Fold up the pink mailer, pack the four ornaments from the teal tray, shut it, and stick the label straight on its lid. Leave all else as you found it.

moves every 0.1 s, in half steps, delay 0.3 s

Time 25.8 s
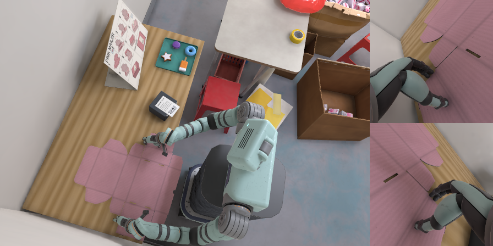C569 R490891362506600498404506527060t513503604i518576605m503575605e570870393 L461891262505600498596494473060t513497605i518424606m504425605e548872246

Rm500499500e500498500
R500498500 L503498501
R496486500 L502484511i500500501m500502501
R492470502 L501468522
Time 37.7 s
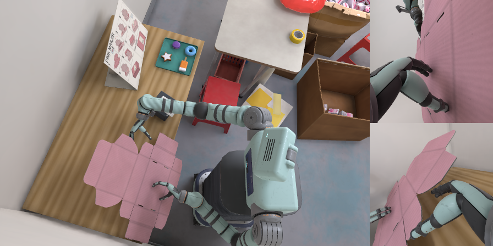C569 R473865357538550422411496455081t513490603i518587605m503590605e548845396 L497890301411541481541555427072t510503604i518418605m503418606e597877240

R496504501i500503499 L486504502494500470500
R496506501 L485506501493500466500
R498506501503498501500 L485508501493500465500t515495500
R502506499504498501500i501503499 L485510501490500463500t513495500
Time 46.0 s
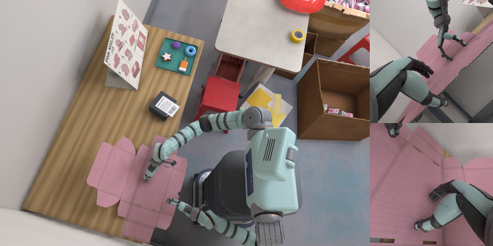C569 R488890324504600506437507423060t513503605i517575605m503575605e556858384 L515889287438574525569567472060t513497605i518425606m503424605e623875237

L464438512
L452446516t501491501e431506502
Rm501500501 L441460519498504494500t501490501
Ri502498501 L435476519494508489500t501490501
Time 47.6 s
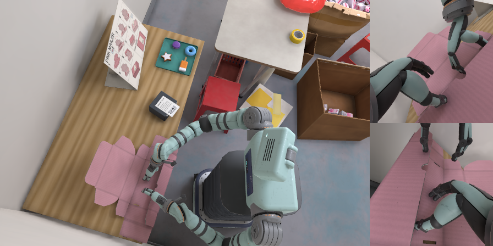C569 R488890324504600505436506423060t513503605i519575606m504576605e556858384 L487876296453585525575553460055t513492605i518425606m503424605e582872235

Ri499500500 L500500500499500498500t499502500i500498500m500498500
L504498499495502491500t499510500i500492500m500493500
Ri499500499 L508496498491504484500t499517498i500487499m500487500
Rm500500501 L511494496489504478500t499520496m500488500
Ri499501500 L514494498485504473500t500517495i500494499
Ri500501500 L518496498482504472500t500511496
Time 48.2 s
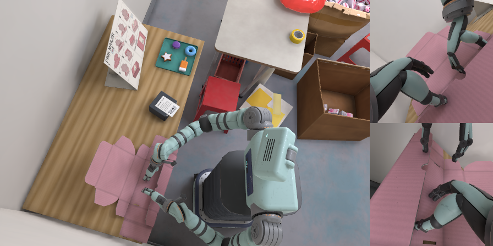C569 R488890324503600505437506423059t513503605i518574606m504575606e556858384 L488876296458588523577548457064t513497605i518420606m503420605e579871234

Ri500501500 L520502498482502470500
L520506498481502468500t499500500
L518508498481502466500t501497501
L511510501481500468500t500494502
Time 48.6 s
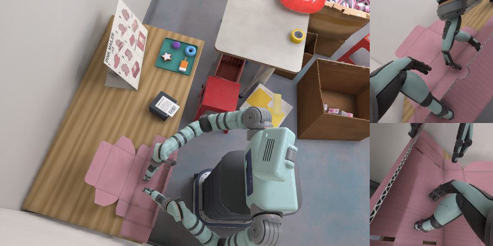C569 R488890324503600505437506423060t513503605i517575606m504575605e556858384 L492876295477596513583527451081t513517600i518412605m503410605e573869235

L505512503481500468500t500493503
L501514504481500468500t500492503
Rm499501501 L499514504482500470500t501493502
L502514506482500470500t501493502
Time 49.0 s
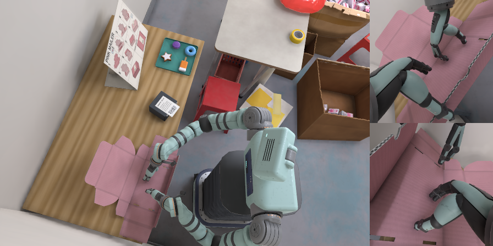C569 R488890324503600506437506423060t513503605i517575605m504575605e556858384 L496879294501600499586499449081t513514601i518412605m503410605e564865240

L504514507482502470500t501493502
L504510507482502472500e461470521
L504508507483500474500t501495501e457466510
L504508505487500479500e466470505
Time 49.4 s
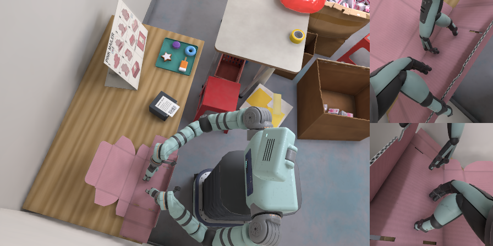C569 R488890323504600506437507423060t513503605i517575605m503575605e556858384 L497882294524596486582472450081t513509603i518412605m503410605e556861246

Ri501500500 L501508504491500486500t501497500e476478504
L501512502496500493500t501499500e487488500
R503506503503502495500 L503516501t500500499e496496495
R504486505503506495500m500501501
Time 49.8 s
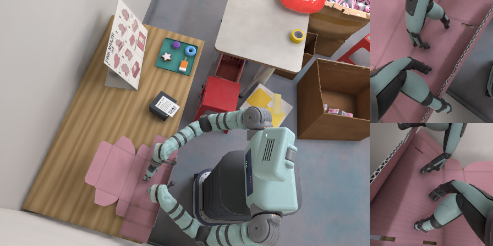C569 R488890324504600505437507423060t513503605i517575605m503575605e556858385 L498884295541588475575452454081t513506604i518412605m503410605e549855248

R504466511500510494500 L503512497
R507458529492514490500 L503512497499500496500m502497501
R515462546485520486500m500499499 Lm502495501
R521466556480522485500 Li500498499
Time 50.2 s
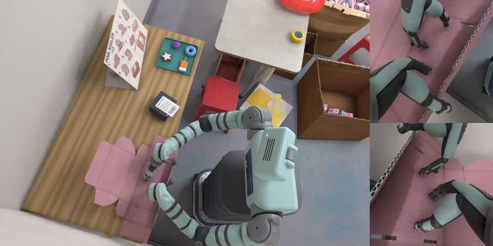C569 R489888324506600506435508425061t513503605i518576605m503577606e556857385 L498885296541588474575452454081t514506603i518412605m502413605e548854247

R522468560480522483500 Li500497499m501493500
R517470560479522482500 Li500498499m501493500
R512472557477520482500e523502537 Lm501492500
R504480551476518485500e521504527 Lm501491500
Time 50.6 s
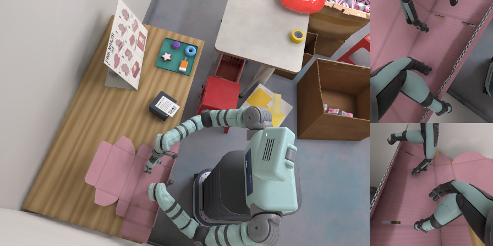C569 R493880334515599492425506434060t513503605i518576605m503576605e560857395 L498885296541588474575452455080t514506603i518413605m503414605e548854247

R497486547474516485500
R492488547474516485500 Lt499500500m502490500
R492490545474514485500
R491492543476514485500 Lm502489499
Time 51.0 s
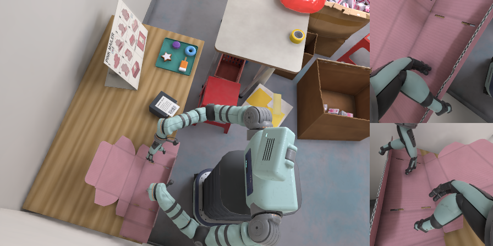C569 R495875346524593472417505445060t513503605i518576605m503576605e565858402 L498885296540588474575452455081t514506603i518411604m503413605e548854247

R493492538477514487500 Lm502488499
R495494531482510489500 Lt499499500
R497494522487506494500 Lm501487498
R497496509493504498500 L506512498
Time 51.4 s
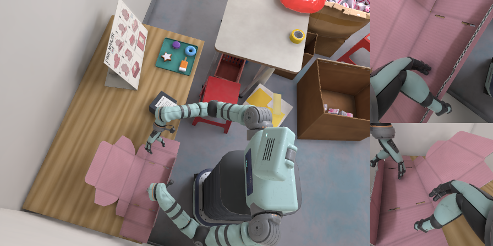C569 R493873355530582451411505454060t513503605i518576605m503576605e568857407 L498885296540588474575452455081t513507603i518411604m503414606e548854247

Lm502486498
Lm502485498
hold
Lm502484497
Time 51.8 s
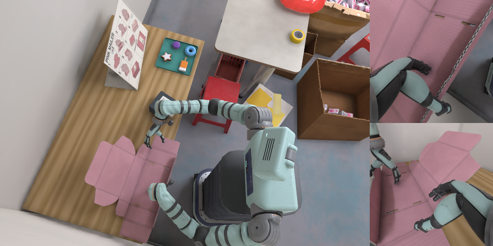C569 R492872359531576443410505458060t513503605i518576605m503576605e569857408 L498885296540588474575452455081t513506603i518411604m503413606e548854247

hold
Lm502484497
Lm502483496
hold
Lm502482496
R498500501
Lm502481496
R499498498
hold
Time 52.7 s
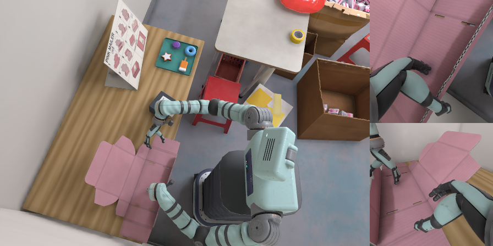C569 R492872359531577443410505457060t513503605i518576605m503576605e569857408 L498885295540588474575452455081t513506603i518411604m503413606e548854247

Lm502480495
Lt501500500
Lt501500500m502480495
Lm502479494
hold
Lt499500500
Lm502478494
hold
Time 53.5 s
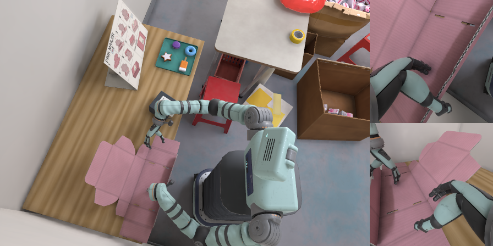C569 R492872359531577443410505457060t513503605i518576605m503576605e569857407 L498885295540588474575452455081t514507603i518411604m504412605e548854247

hold
Lt499499500m502477493
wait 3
Lm502476492
hold
hold
Lm501476492
hold
Lm501475492
R489502504499500496500 L504514499501500496500
R466508513498498492500 L506514498504500501500
R440516524496496489500 L506516498506502504500
R416522534494494487500 L503516497506502504500m502476492
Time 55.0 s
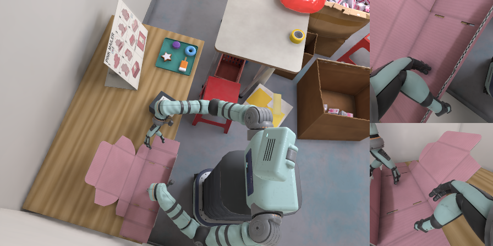C569 R492872359531576443410505457060t513503605i518576605m503576605e568857407 L498885295540588474575452455081t513506602i518411604m503411605e549854246

R423540529489496487500 L503516497503500501500
R460574507486498490500
R503572491486502490500 Lm501481493
R542520488487508485500 Lm501483494
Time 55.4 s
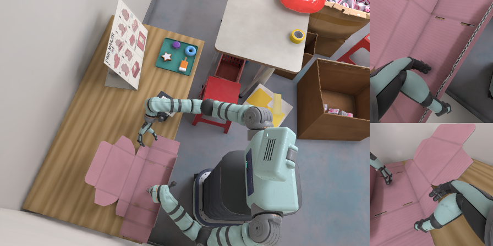C569 R477878365541569440412511453060t513503605i518576605m503576605e551846400 L499886295534591478579460453081t513506602i518411604m504407604e551856244

R561470482487512485500 Lm501485495
R561442467486512490500e576558528 Lt500499500m501487497
R545438445487510494500i499499500e553540508 Lm501490498
R519452422i500499500e518522486 Lt501500500m501493499
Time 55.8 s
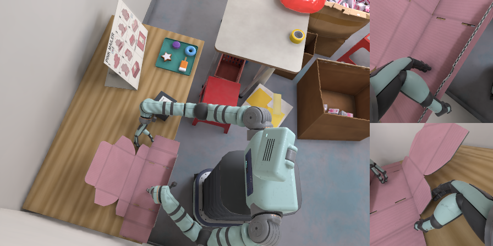C569 R482885363544559432412514455060t513503605i518576605m503576605e557852400 L499886295534592479579460453081t513506602i518411604m504403603e552857244

R491476408497504499500e492512463 Lm502496500
R469502405500510500500 Lm502500501
R484508432504516505500 L503516497m502503502
R538494481511520513500 L504516499498502492500m501505503
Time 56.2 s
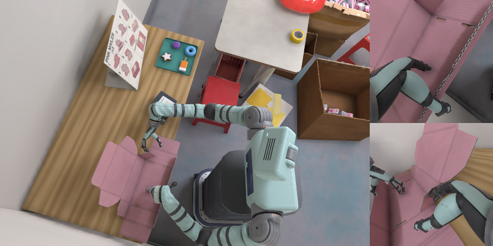C569 R489874349542553426410515460060t513503605i517575605m503576605e562858398 L499886295533592479579461453081t513506602i518411604m503397602e552857244

R582482517518520522500 L506516498m501507503
R593480528519518525500e608542534 Lt499499500m501509504
R583492530515516527500 Lm501511504
R565514531514512529500 Lm502513504
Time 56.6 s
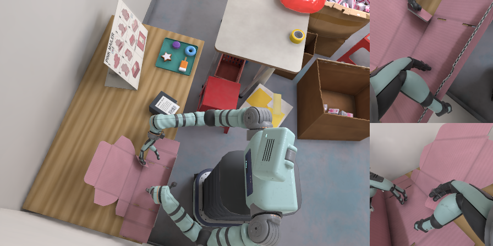C569 R494874340525562426404509475060t513503605i518575605m503575605e573865398 L498886295532592479579461452081t514507602i518411604m503399602e552857243

R556526536512508532500 Lm502515505
R559526538511508532500 Lm502517505
R562522541513508534500 Lm502519505
R562520547513510534500e614502482 Lm502520505
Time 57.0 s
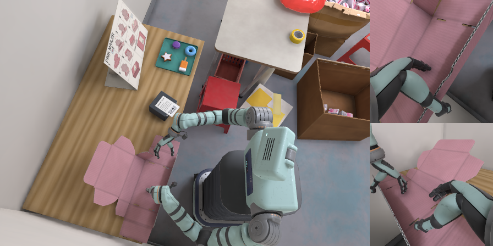C569 R507875347505572431402491484060t513503605i518575605m503575605e597872400 L498886296532592479579461452081t513506602i518411604m503400602e552857244

R564522534509508533500e614496469 Lm501519504
R570532502504508532500 Lm501514503
R579540478500508534500
R585542470498506532500e615466458 Lm500503501
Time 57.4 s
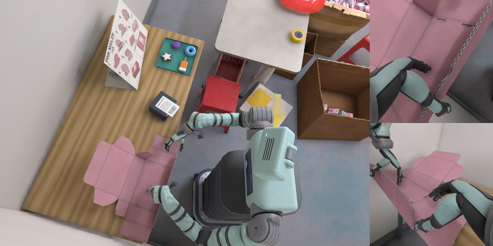C569 R521881357478576438407465490060t513503605i518575605m503576605e623873395 L498886296533592479579461452081t513506602i518411604m504415606e552857244

R565536460498506526500e579472466 Lm499493499
R521524434496506514500e525494473 Li500502501m499489498
R482512432492504502500e481512487 Lm499489497
R457504464491504497500e457520504 Li501504501m499488497
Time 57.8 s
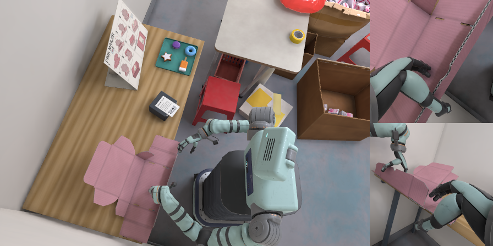C569 R536889352459569440416446495060t513503605i518575605m503576605e646867385 L499886295534592479578460452078t513506602i518409603m505422608e552857244

R438498497491502492500e439526512 Lm499488497
R418492519494502483500e418530512 Li500504501m499488498
R410486515498498475500e402528509 Lm499488498
R418482487505494471500e393524501 Li500505502m499488499
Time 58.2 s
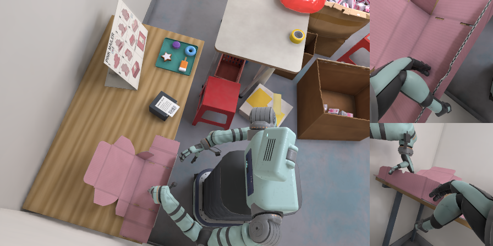C569 R531891342455564437417444501060t513503605i518575605m503576605e638871384 L499886295534591479578460452081t514506602i518409603m504416605e552857244

R434482460509488470500e392516506 Li500505502m499487499
R453484446511484469500i500502500e396506515 Li500506501
R474486441511482469500e406500508 Li500506501m499486498
R493488439510480472500i500502500 Li500500501m499485498
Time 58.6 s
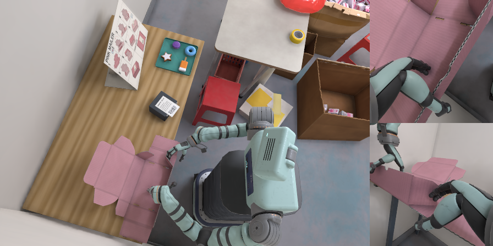C569 R514889342471571436408460498059t513503605i518574605m503575605e615876386 L499886295534591478578460452081t513506602i518409603m503414605e552857244

R506488441508482474500i500502500 Li500497500m499484498
R517490450509488476500 Li500496500
R524492463506490479500 Li500497499m499483497
R525494473503492484500e479494513 Lm499482497
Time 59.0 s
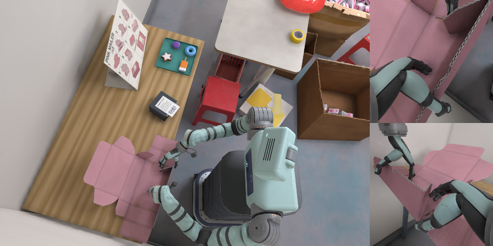C569 R510887329496580440403482482060t513503605i517576605m503576605e598876386 L499886295534591478578460452079t513506602i518414605m503414605e552857244

R520496483501494491500e483492525 Lm499482497
R508496493501496496500i501499500e492494515 Lm499481496
R501498497e497498503
Ri501497500 Lm499480496
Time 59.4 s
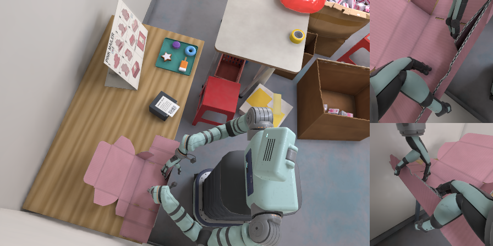C569 R515886322511582444403496476061t513503605i517577605m503576605e593875388 L499886295534592478578460452080t513506602i518413605m504414605e552857244

Lm499479496
Ri501496501
Ri501496501 Lm499478495
Ri501495501
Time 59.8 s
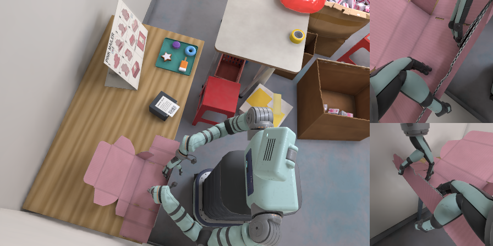C569 R516885321512582444403497475061t513503605i517578605m503576605e592875388 L499886295534592478578460452080t514506602i518413605m504413606e552857244

Lm499478494
Lm499477493
Ri501495500
Lm498476493
Ri502494500
Lm498476492
Lt499500500m498475492
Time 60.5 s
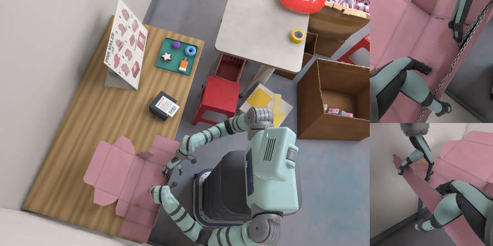C569 R516885321512582444403497475061t513503605i517577605m503576605e592875388 L499886295534592478578460452081t514506602i518413605m504413606e552857244

hold
Ri501494501 Lm498474491
Lt499499500
hold
Ri500493500
Lm499477492
Lm499479493
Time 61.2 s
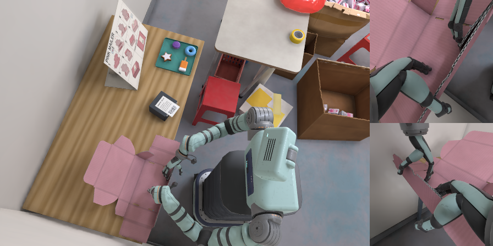C569 R516885321512582444403497475061t513503605i518576605m503576605e592875388 L499886295534592478578460452081t513507602i518413605m503410605e552857244

Lm499482494
Lm499485495
Lm499487496
Lm500490498
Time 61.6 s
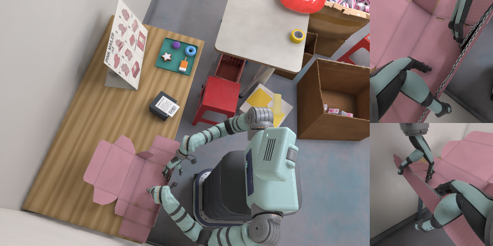C569 R516885321512582444403497475060t513503605i518576605m503576605e592875388 L499886295533592479579461452081t513507602i518412605m503403603e552857243

R498498507499498504500 Lm500493499
R490498527497496511500 Lm500496500
R481496546495492518500 Lm500498500
R476494562492488528500 Lm500500501
